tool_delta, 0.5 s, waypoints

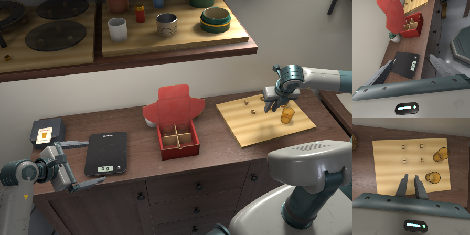R 402 841 865, 1 94 35, 100 -4 8, 23. L -293 781 548, 45 66 61, 49 38 -78, 128. Base. Camera 961, -1 72 70, 100 1 0

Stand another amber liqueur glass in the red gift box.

R505581507496499501504 L500500500500500500500
